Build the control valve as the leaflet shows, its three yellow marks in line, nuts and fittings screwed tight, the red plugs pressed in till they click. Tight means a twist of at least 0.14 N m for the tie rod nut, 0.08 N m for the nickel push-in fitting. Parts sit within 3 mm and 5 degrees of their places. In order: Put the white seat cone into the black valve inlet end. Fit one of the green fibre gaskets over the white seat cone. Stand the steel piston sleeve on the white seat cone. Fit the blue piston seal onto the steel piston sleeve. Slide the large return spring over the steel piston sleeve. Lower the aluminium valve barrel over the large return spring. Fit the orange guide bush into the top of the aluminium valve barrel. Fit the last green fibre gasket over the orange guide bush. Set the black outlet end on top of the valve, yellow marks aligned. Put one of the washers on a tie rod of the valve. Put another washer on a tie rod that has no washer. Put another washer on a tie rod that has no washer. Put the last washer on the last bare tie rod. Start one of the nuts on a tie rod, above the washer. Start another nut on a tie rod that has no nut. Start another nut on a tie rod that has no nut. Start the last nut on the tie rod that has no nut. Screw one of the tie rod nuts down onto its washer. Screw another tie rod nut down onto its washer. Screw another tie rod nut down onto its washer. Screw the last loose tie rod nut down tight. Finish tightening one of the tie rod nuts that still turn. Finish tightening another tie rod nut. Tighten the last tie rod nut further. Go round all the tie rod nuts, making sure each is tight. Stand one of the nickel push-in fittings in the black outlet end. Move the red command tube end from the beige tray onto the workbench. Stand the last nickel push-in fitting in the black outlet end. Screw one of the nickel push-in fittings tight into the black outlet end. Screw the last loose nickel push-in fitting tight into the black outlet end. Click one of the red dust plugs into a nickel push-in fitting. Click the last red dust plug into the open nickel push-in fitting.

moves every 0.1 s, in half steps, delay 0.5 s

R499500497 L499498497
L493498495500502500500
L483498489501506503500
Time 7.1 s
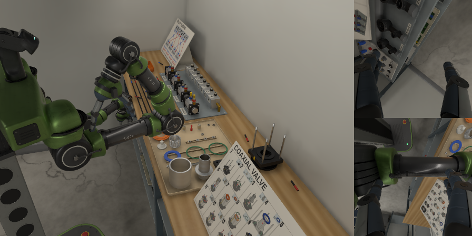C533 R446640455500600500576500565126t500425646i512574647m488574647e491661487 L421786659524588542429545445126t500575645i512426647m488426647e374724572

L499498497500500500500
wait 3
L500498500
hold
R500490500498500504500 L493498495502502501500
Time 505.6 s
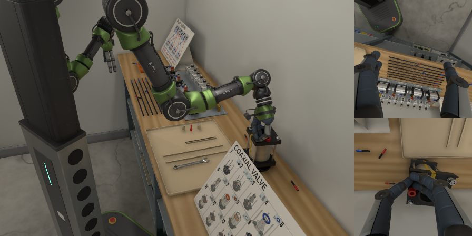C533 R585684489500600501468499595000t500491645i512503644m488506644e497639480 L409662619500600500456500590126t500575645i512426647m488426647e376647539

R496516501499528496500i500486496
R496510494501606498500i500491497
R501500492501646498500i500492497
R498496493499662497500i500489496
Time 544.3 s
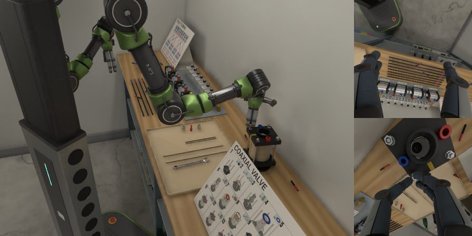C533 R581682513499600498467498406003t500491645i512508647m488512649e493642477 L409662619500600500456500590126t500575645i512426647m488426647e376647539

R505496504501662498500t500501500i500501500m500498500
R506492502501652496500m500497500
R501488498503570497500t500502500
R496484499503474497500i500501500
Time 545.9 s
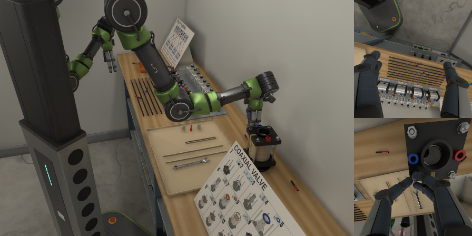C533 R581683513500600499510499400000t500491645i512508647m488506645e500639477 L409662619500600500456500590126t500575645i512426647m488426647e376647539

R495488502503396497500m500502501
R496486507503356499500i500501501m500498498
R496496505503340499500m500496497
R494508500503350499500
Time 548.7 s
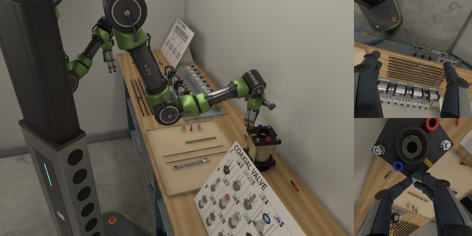C533 R581684513498600499436498423000t500491645i512508647m488509648e490642477 L409662619500600500456500590126t500575645i512426647m488426647e376647539

R498496499503470499500m500501500
hold
hold
hold
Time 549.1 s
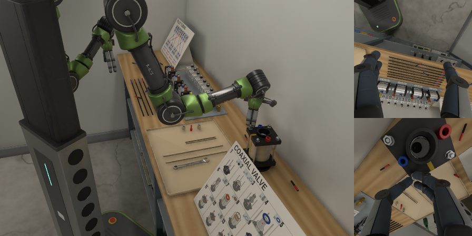C533 R581682513499600499475499403000t500491645i512508647m488508647e493642477 L409662619500600500456500590126t500575645i512426647m488426647e376647539

R496508499500450500500
R496514501500418500500
R498518499500458500500
R500516500500536500500
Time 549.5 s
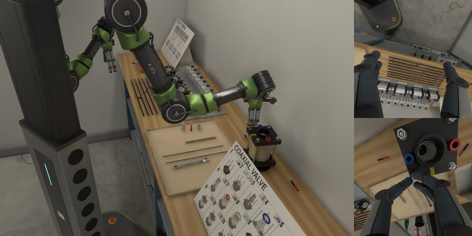C533 R581682513500600500495500400000t500491645i512508646m488508646e496640477 L409662619500600500456500590126t500575645i512426647m488426647e376647539

R504508501500608500500
R507502504500648500500i500502501m500500501
R507500504502662501500i500505503m500500502
R506498500503652499500t500501500i500506504m500500503
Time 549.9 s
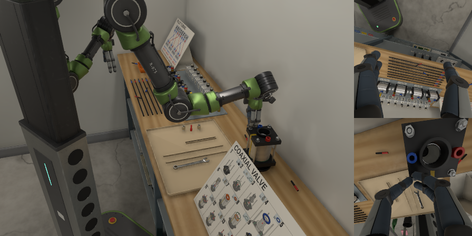C533 R580683513500600500519500402000t500491645i512507646m488508646e499639477 L409662619500600500456500590126t500575645i512426647m488426647e376647539

R501492498503570497500i500507504
R497488497503474497500i500507503
R496488501503396497500i500506501m500498499
R498486506503356499500i500496497m500500497
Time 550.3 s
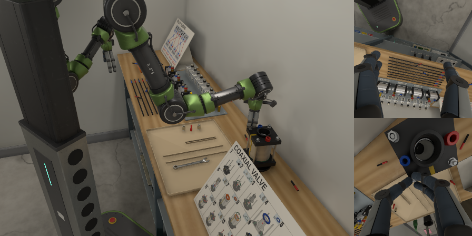C533 R581684512499600498471498404000t500490646i512506646m488508646e495641477 L409662619500600500456500590126t500575645i512426647m488426647e376647539

R494498506503340499500m500500498
R493508502504350499500i500495498
R492516497504430501500
R498516495502526501500
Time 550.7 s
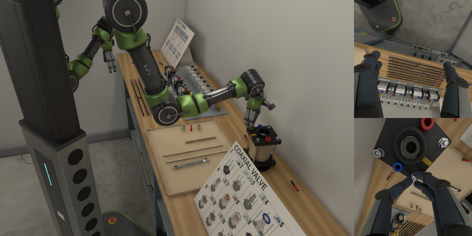C533 R581683512499600499442498419002t500491645i512513649m488508649e489643477 L409662619500600500456500590126t500575645i512426647m488426647e376647539

R503512499502606501500m500503502
R505508504500648500500m500505504
R504504506500662500500t500499500
R504502501503652499500m500506504
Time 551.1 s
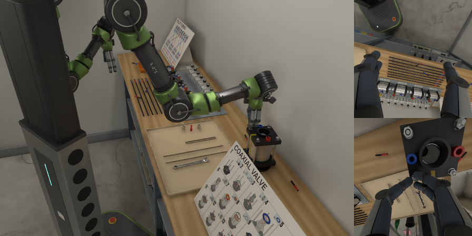C533 R581683513500600498509498400000t500491645i512509647m488507646e499639477 L409662619500600500456500590126t500575645i512426647m488426647e376647539

R500498500503570497500m500507504
R494492498503476497500m500508504
R493490502503396499500m500508504
R496490505503356499500m500506503
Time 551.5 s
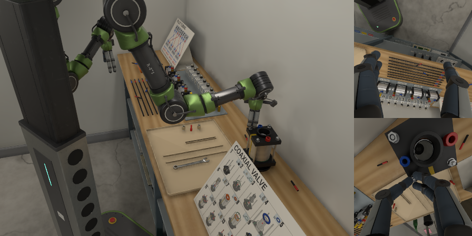C533 R581683512499600498471498404000t500491646i512508647m488506645e495641477 L409662619500600500456500590126t500575645i512426647m488426647e376647539

R494498504503340499500m500497499
R493508502504350499500m500494497
R492516497504430499500
R498516495503526499500
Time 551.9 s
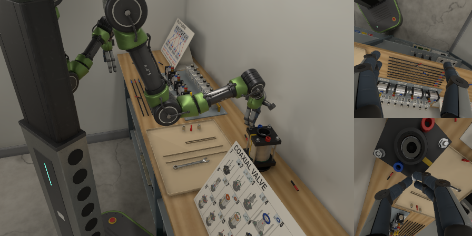C533 R581683513499600499442498419002t500490646i512508647m488511648e489643477 L409662619500600500456500590126t500575645i512426647m488426647e376647539

R503508499502606501500m500498499
R505500504500648500500t500501500m500497498
R507496504500662500500
R506492502501652496500t500504499i500501500m500495498
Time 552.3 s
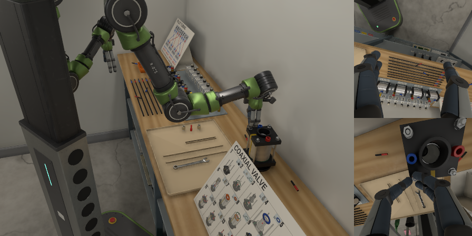C533 R581683513500600499517499401002t500490646i512508647m488510648e499639477 L409662619500600500456500590126t500575645i512426647m488426647e376647539

R503488499503570497500t500505499
R496482499504476495500m500494499
R496482501503396497500t500504499i500499500
R498484506503356499500t500497500m500503501
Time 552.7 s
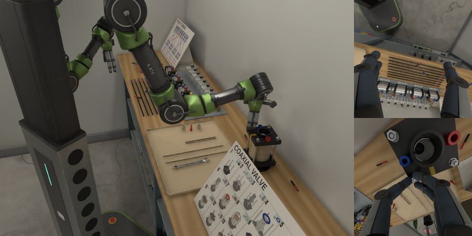C533 R581684512499600499482499402002t500489646i512508647m488509647e495641477 L409662619500600500456500590126t500575645i512426647m488426647e376647539

R496498505503338499500
R493510502504350499500m500503501
R492516497504430501500
R498516495502526501500
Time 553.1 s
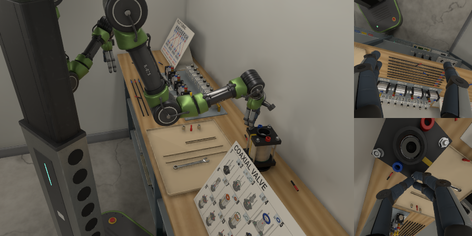C533 R581683512499600499442499419000t500494645i512509647m488505646e489643477 L409662619500600500456500590126t500575645i512426647m488426647e376647539

R503514499500606500500m500502502
R504508506500646500500m500505503
R504504506502662501500m500508505
R506502502503652499500m500509505
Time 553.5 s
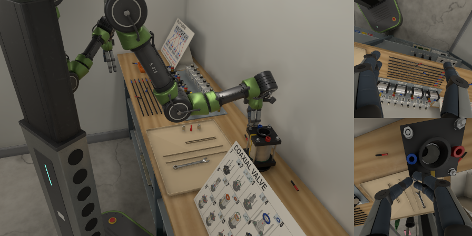C533 R581683513500600499509499400000t500491645i512508647m488508646e499639477 L409662619500600500456500590126t500575645i512426647m488426647e376647539

R501498498503570497500m500509505
R494494498503476497500m500510505
R493492502503396499500
R494492504503356499500m500507502
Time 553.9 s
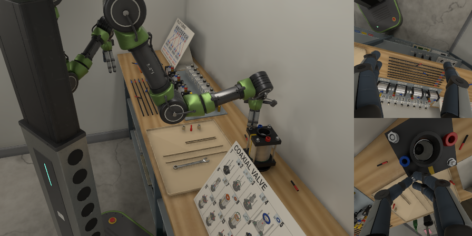C533 R581683512499600498471498404000t500491645i512508647m488506645e495641477 L409662619500600500456500590126t500575645i512426647m488426647e376647539

R494500504503340499500m500499499
R492508499504350499500m500494497
R492516497504430501500m500493497
R498516495502526501500
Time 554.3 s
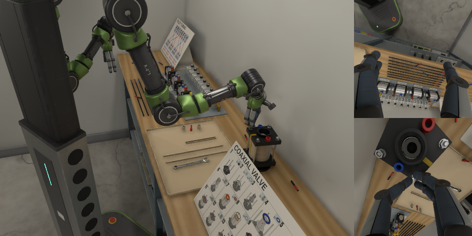C533 R582682513499600499442499419002t500491645i512508647m488510648e489643477 L409662619500600500456500590126t500575645i512426647m488426647e376647539

R502508501500606500500m500495498
R505500504500648500500m500494497
R505496504501662498500t500502501m500492497
R506492502503652497500t500504501m500491496
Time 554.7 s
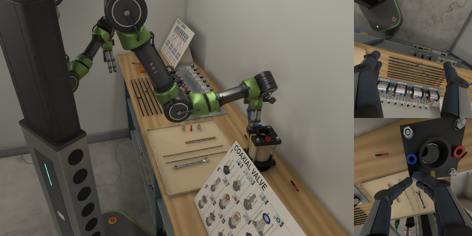C533 R581683513500600499517499401003t500491645i512508647m488512648e499639477 L409662619500600500456500590126t500575645i512426647m488426647e376647539

R503488499503570497500t500505500
R498484499503474497500t500505499i500499499
R497482501503396497500t500504498m500495499
R498486506501356498500t500498499m500505502
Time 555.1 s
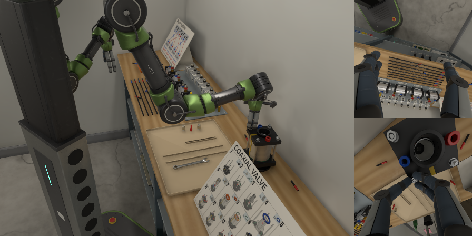C533 R581684512499600498471498404002t500490645i512508647m488509647e495641477 L409662619500600500456500590126t500575645i512426647m488426647e376647539

R494498504503340499500
R493510502503350499500i500501501
R492516497504430501500
R498516495504526501500m500501501
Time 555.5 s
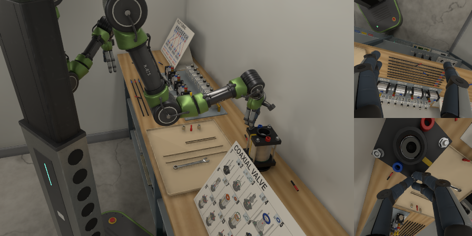C533 R581683512499600499442499419000t500493646i512508646m488503644e489643477 L409662619500600500456500590126t500575645i512426647m488426647e376647539

R500512500502606501500m500503503
R504508506500646500500m500505504
R503506503500662500500
R503504499503652499500m500508504
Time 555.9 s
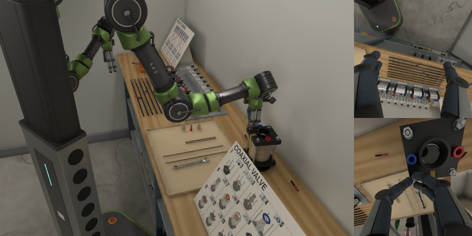C533 R581683513501600499517499401000t500491645i512508646m488506645e499639477 L409662619500600500456500590126t500575645i512426647m488426647e376647539

R500498500503570499500m500509504
R497490503503474497500m500509505
R493492502503396499500m500509504
R492494497503364499500m500507503
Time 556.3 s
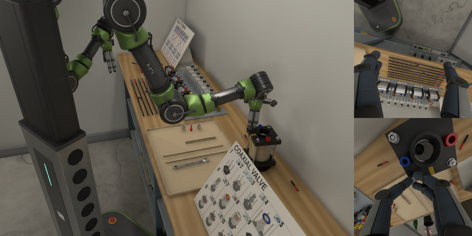C533 R581683512499600498471498404000t500491645i512509647m488505645e495641477 L409662619500600500456500590126t500575645i512426647m488426647e376647539

R493496496504390499500m500500499
R497496497504432499500m500495497
Rm500494497
hold
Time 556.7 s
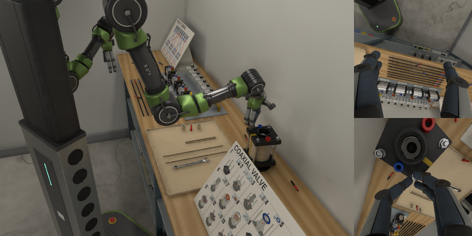C533 R582683513499600499442499418001t500491645i512509647m488510648e490643477 L409662619500600500456500590126t500575645i512426647m488426647e376647539

Rm500497499
hold
R496498499500492500500m500499500
R496504501498450499500
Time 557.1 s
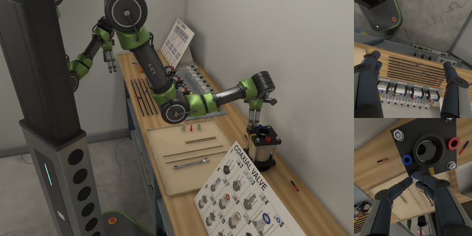C533 R581682512500600500493500400002t500491645i512509647m488512648e496640477 L409662619500600500456500590126t500575645i512426647m488426647e376647539

R493508502501418498500
R495512502501462498500
R497514501500540500500
R503506503500610500500
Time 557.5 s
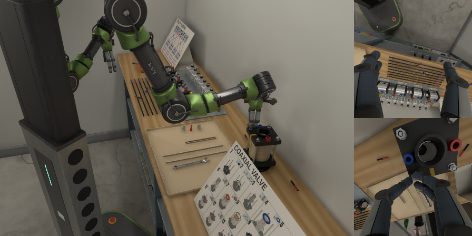C533 R581682512500600500496500400000t500491645i512509647m488508647e497640477 L409662619500600500456500590126t500575645i512426647m488426647e376647539

R506502506500648500500
R507498504501662498500
R506496500503652497500i500501500
R499490497503570497500i500502500m500498500
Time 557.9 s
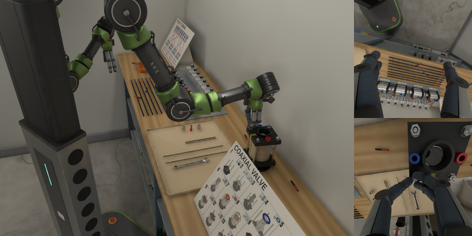C533 R581684513500600500522500402000t500491645i512508647m488508647e500638477 L409662619500600500456500590126t500575645i512426647m488426647e376647539

R494484498503474497500m500496499
R495482502503396499500i500502500m500494498
R497484508503356499500i500500501m500498499
R496498505503340499500i500499500m500501500
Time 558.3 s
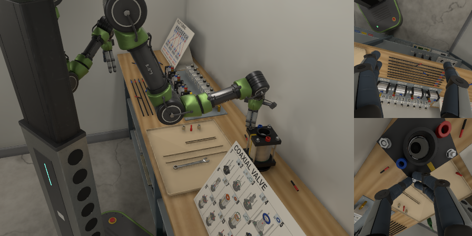C533 R581684513498600498451497413001t500491645i512507646m488509647e492642477 L409662619500600500456500590126t500575645i512426647m488426647e376647539

R494510500504350499500
R493518496504430501500
R497516497504526501500
R500512500502606501500m500504502
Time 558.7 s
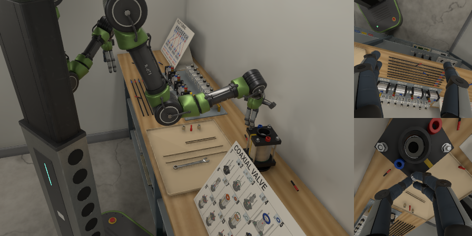C533 R581682513499600498457498410000t500491645i512509646m488506646e490642477 L409662619500600500456500590126t500575645i512426647m488426647e376647539

R504506506500646500500m500507504
R504504506500662500500m500509505
R504500501503652499500m500509505
R499498497503570497500m500509504
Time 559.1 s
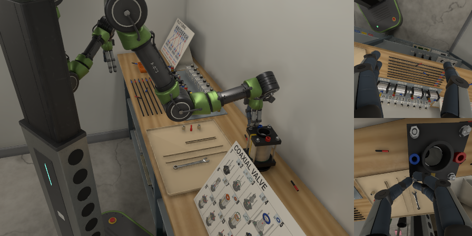C533 R581683513501600499521499402000t500491645i512508647m488506645e500638478 L409662619500600500456500590126t500575645i512426647m488426647e376647539

R494492498503474497500m500508504
R493490502503396499500m500506503
R496488507503356499500i500501501m500497499
R494498504503340499500m500494497
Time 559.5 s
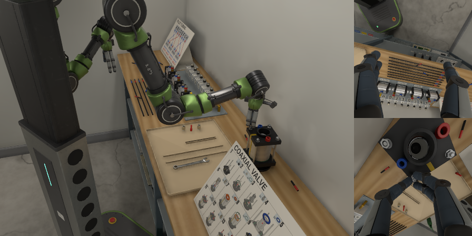C533 R582683513499600498451498413000t500491645i512508647m488507646e493641477 L409662619500600500456500590126t500575645i512426647m488426647e376647539

R492508499504350499500m500494497
R493516496504432499500m500496498
R498516495502528501500
R503508499502606501500
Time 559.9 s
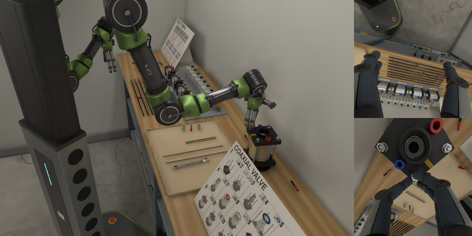C533 R581682513499600498458498409004t500491645i512508646m488515650e490642477 L409662619500600500456500590126t500575645i512426647m488426647e376647539

R507500504500646500500i500499499m500498500
R507496504501662498500t500501500
R506492502501652498500t500502500i500498499m500497500
R501488498503570497500t500503500m500496499
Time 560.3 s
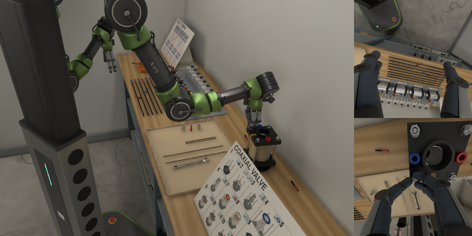C533 R581684513501600500521499402001t500491645i512509647m488509647e500639478 L410662619500600500456500590126t500575645i512426647m488426647e376647539

R496484499503474497500m500495499
R497482503503396497500i500498500
R497484508503356499500t500499500i500501500m500502500
R496498505503340499500t500498500m500504501
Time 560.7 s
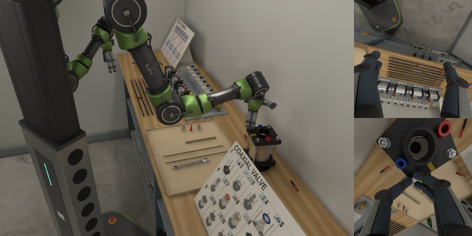C533 R581684513498600498451498413001t500490646i512508646m488509647e492642477 L409662619500600500456500590126t500575645i512426647m488426647e376647539

R494510500503350499500m500503500
R493516496504430499500
R498516495502526501500
R502512501502606501500m500503502
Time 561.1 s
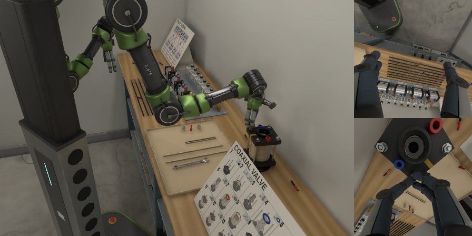C533 R581682513499600499458498409000t500493646i512507646m488505646e490642477 L409662619500600500456500590126t500575645i512426647m488426647e376647539

R504508506499648502500m500505504
R504504506502662501500
R504502501503652499500
R499498497503570497500m500506504
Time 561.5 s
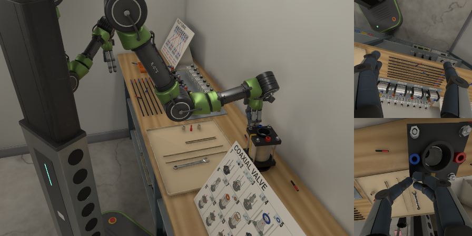C533 R581683513501600500521499402000t500491646i512508646m488506645e500638478 L409662619500600500456500590126t500575645i512426647m488426647e376647539

R494494498503474497500m500507504
R493490502503396499500m500507504
R496488505503356499500m500503501
R494496504503340499500m500497498
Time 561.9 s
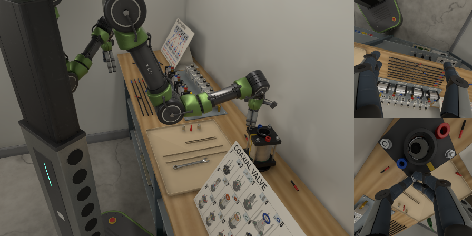C533 R582683513499600498451498413000t500491646i512508646m488507646e493641477 L409662619500600500456500590126t500575645i512426647m488426647e376647539

R492508499503350499500m500495497
R492516497504432499500
R498516495502528501500
R504508499502606501500m500498499
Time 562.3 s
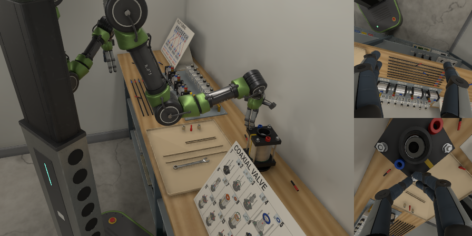C533 R581683513499600499449498414003t500491646i512508646m488513650e490642477 L409662619500600500456500590126t500575645i512426647m488426647e376647539

R507504504500646500500i500500501
R507498504501662498500i500501502
R506492500501652496500t500502499m500498499
R501480498503570497500i500500502m500496499
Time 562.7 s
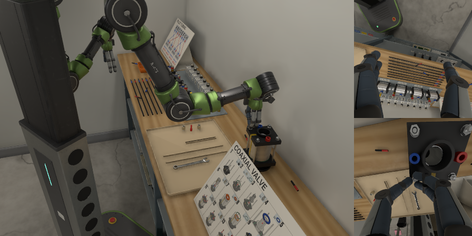C533 R581684513501600499521499402001t500491646i512508646m488509647e500639478 L409662619500600500456500590126t500575645i512426647m488426647e376647539

R496470499503474497500t500503499m500495499
R495472502503396499500t500501500i500499500m500495499
R504478508503356499500t500499500i500499498m500501500
R535488516503340499500t500498501
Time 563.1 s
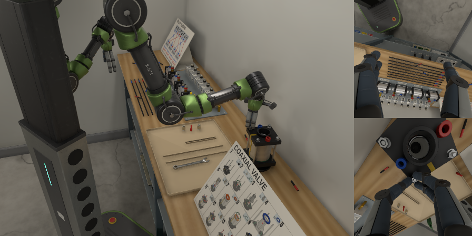C533 R581684513498600498451498413002t500490646i512508647m488509647e492642477 L409662619500600500456500590126t500575645i512426647m488426647e376647539

R566492518504342499500
R567498515504382501500
R549502506504430501500
hold
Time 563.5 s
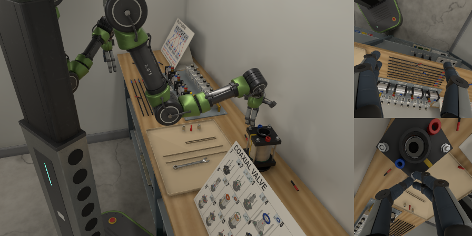C533 R581681513499600499458498409000t500492645i512508648m488505646e491642477 L409662619500600500456500590126t500575645i512426647m488426647e376647539

hold
hold
hold
hold
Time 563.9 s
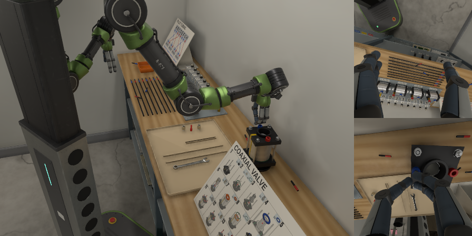C533 R590681515500600499532499405000t500491646i512508646m488507646e509634480 L410662619500600500456500590126t500575645i512426647m488426647e376647539

hold
hold
hold
hold
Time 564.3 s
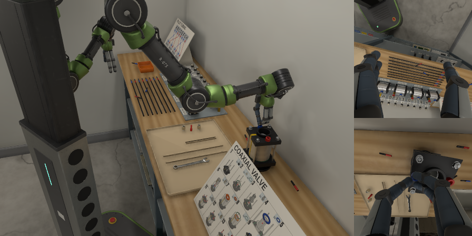C533 R591681515500600500539500408000t500490646i512508646m488508646e514631480 L409662619500600500456500590126t500575645i512426647m488426647e376647539

hold
hold
R453496490
R417496482
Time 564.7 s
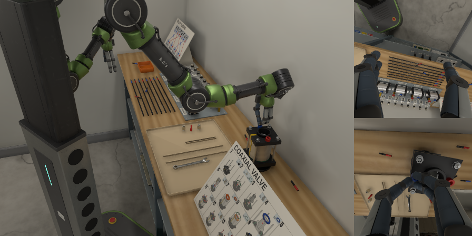C533 R592681515500600500539500408000t500490646i512508646m488508646e514631480 L410662619500600500456500590126t500575645i512426647m488426647e376647539

R415496482
R443498487
R474502495
R490510499
